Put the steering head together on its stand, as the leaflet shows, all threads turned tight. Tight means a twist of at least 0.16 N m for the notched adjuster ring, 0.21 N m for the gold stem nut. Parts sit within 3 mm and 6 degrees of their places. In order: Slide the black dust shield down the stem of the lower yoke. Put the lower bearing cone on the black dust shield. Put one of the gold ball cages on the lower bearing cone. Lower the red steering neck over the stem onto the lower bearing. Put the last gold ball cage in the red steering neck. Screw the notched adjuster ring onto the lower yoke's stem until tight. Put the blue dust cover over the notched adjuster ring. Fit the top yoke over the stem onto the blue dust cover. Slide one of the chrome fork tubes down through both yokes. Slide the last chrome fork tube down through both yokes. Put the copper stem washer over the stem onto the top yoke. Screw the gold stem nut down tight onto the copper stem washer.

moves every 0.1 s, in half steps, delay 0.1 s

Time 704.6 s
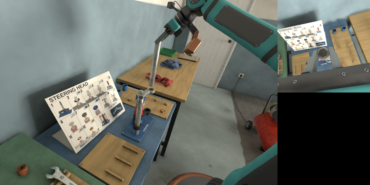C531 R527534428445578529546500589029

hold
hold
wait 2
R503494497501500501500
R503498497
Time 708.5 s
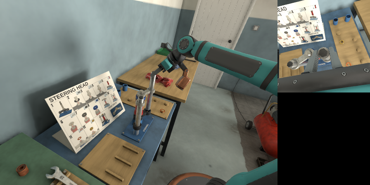C531 R527577428445578529546499589029

R501572499
R503582500
R503574500
R504558498
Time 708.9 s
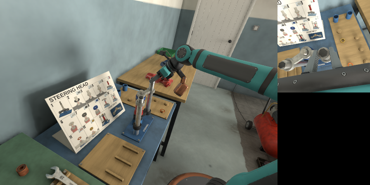C531 R527589428444578529546500589029

R503538497
R503524497
R503512497
hold
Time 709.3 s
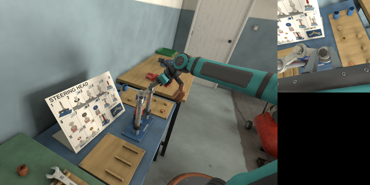C531 R528596428444578529546500589029

hold
hold
R501498499500500500523
hold
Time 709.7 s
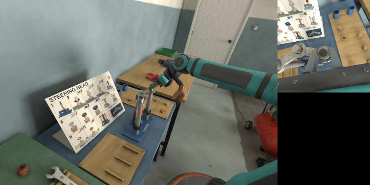C531 R528597428444578529546500589031

hold
hold
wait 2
R512492492
R529486486
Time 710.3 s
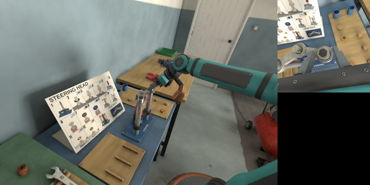C531 R528597428444578529546500589052

R553484480
R575492481500502500500
R589520499500504497500
R595552520497510495504
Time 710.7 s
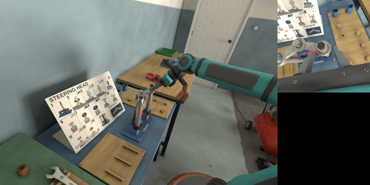C531 R534595426444578529546500589052

R589582539494514492500
R581598550494520489500
R573608557492524488500
R566614558491528486500
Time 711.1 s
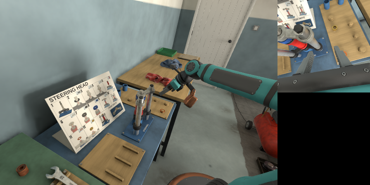C531 R548605430449580531551500586056

R559618560491528486500
R553620561492526488500
R544620555494520489500
R536616550494516492500
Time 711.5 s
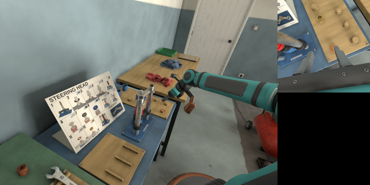C531 R558626441460585533564500577056

R522596538
R511572523497508497500
R505542512
hold
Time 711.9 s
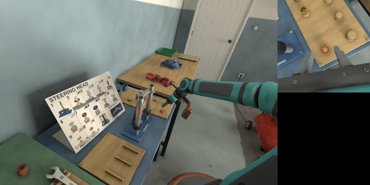C531 R561640447464587533568500573056

hold
hold
hold
hold
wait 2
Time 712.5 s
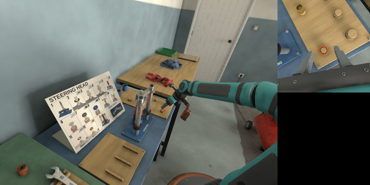C531 R561643448465587534569500572056

R499496499
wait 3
R501498499
hold
hold
R499510499
R494522498
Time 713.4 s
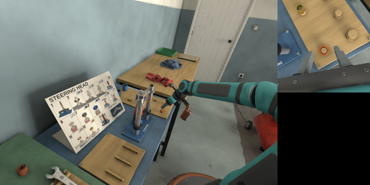C531 R561643448465587534569500572056

R492538501
R489548504
R490546505
R492540503
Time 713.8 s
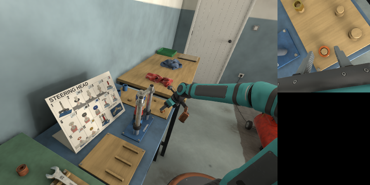C531 R560650448465587534569500572056

R495528503
R496516502
R499508501
hold
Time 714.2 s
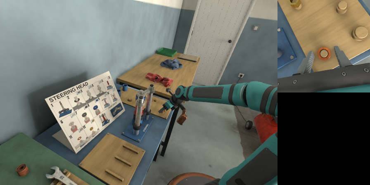C531 R559654449465587534569500572056

hold
hold
R500498497500500500460
R500498497500500500460
R500498497500500500460
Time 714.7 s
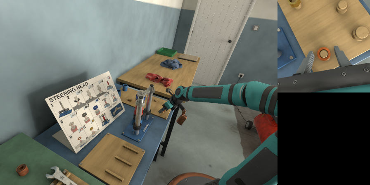C531 R559654449465587534569500572046

R501498499500500500490
R501498499500500500490
R501498499500500500490
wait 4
R501482499
R501460496
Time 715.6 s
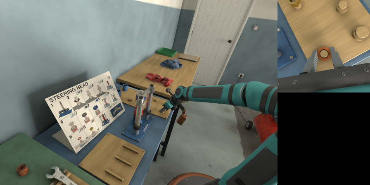C531 R559654449465587534569500572035

R500426482500498500500
R499396465501496499500
R499380441501492499500
R495376421500490500500
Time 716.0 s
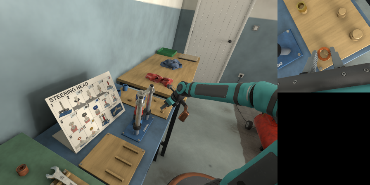C531 R559643446465587533568500573035

R487378409500486500500
R480382402500482500500
R467386399500478500500
R457390401499474501500
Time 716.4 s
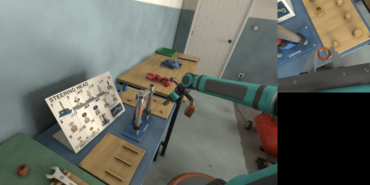C531 R557624432463588531563499578035

R442392406500470503500
R430394414499468501500
R413396426500468500500
R399400440500470500500
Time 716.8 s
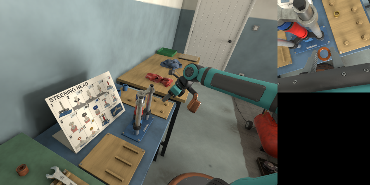C531 R546605416458588524548499587035

R386408457499474501500
R374418474499476501500
R366436494499480501500
R366454509500484503500
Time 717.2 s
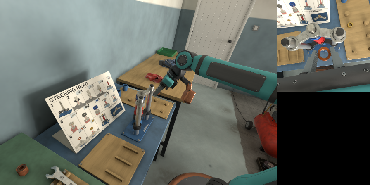C531 R531593411456588519538499593035

R389482517500490503500
R422502516500494503500
R457510510
hold
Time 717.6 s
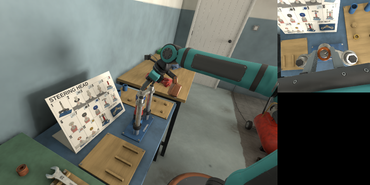C531 R513591413454587516532500595035

hold
hold
hold
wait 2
R503504500
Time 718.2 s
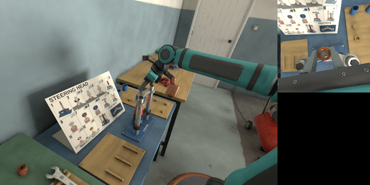C531 R512591414454587516532500595035

R504510498
R504516498
R501518499
R501518499
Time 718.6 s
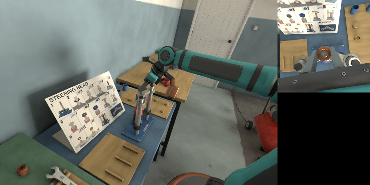C531 R513593414454587516532500595035

R501518499
R501518499
R501514499
R501510499
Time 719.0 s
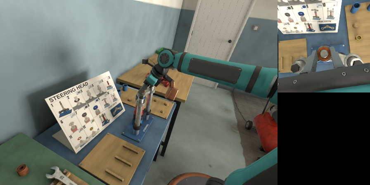C531 R513596414454587516532500595035

hold
hold
hold
R501498499500500500518
hold
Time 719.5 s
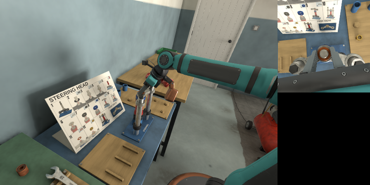C531 R513597414454587516532500595035

hold
hold
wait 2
R507482498
R510466498
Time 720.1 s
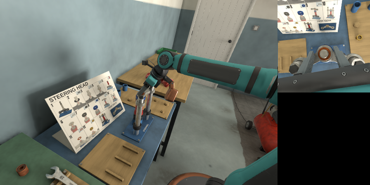C531 R513597414454587516532500595053

R510444506501496499500
R507438522505488497500
R495454557512472489500
R483482589520452483503
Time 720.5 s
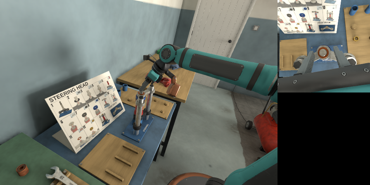C531 R514590416454588516529498596053

R477514608530430476500
R481538609535414472500
R490548596538402469500
R498552581536398468500
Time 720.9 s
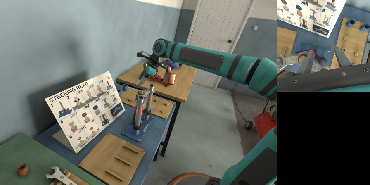C531 R510593433461591513484480597056

R501552568535394470500
R504552559532394470500
R508550555529392470500
R509550550528392471500
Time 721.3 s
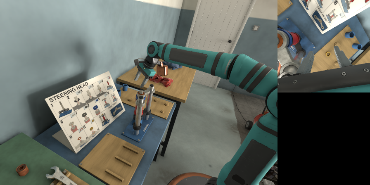C531 R510600443469595510436472572056

R510550546524390473500
R510550543521390473500
R513552543517390475500
R514554542516388476500
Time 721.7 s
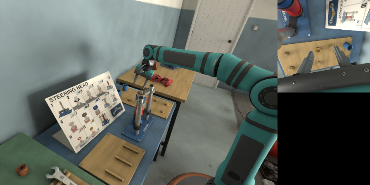C531 R511608450479598507404478519056

R517558544513388477500
R520564544510388477500
R523574547507388477500
R526586549504388480500
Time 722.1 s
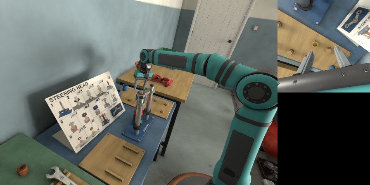C531 R514618458489599504409491459056

R529600552502396483500
R531608549499408486500
R528596538499432489500
R520574523499454492500
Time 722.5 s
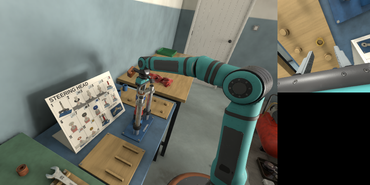C531 R518636466498600500448499414056

R512542511
R506520502500488497500
R503506500500496500500
hold
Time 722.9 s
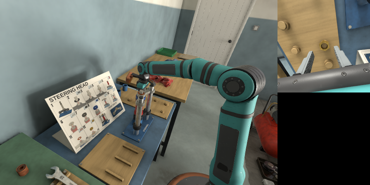C531 R520642468500600500458500409056

hold
hold
R499508499
R497522497500502500500
R497538497500504500500
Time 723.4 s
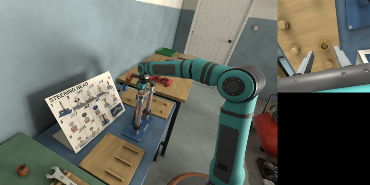C531 R520643468500600500458500409056

R497548497500506500500
R500546497
R500540497
R500528497
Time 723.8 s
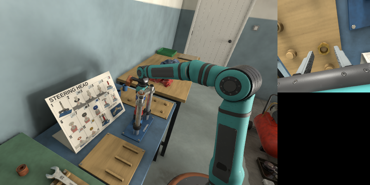C531 R519650468500600500456500410056

R500518500
R500510500
hold
hold
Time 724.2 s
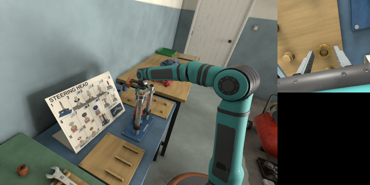C531 R519653468500600500455500410056

R501498499500500500460
R501498499500500500460
R501498499500500500460
R501498499500500500469
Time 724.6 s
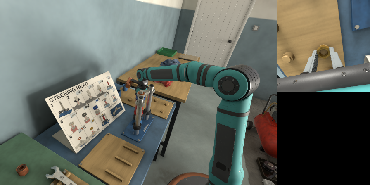C531 R519653468500600500455500410031

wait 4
R500482497
R498462496
R494426489500490500500
R488398481500478500500
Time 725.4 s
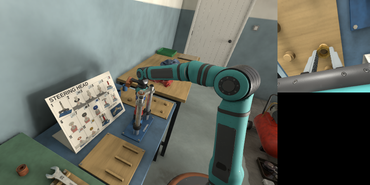C531 R519649468500600500456500410031

R478376467500458500500
R469370454500438500500
R465378443500416500500
R467390438500400500500
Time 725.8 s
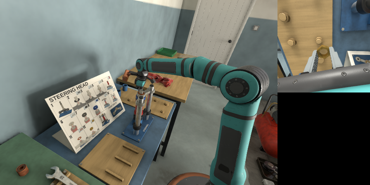C531 R515632463500600500478500402031

R471404437500390500500
R477416439500386500500
R479428442499386499500
R485434444499386499500
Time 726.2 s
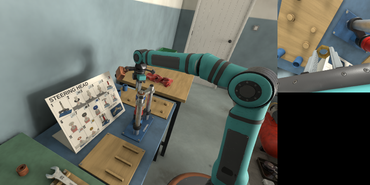C531 R510616452500600501544501410031

R487438446499384499500
R491440444499384499500
R494440441500384500500
R493440438500384500500
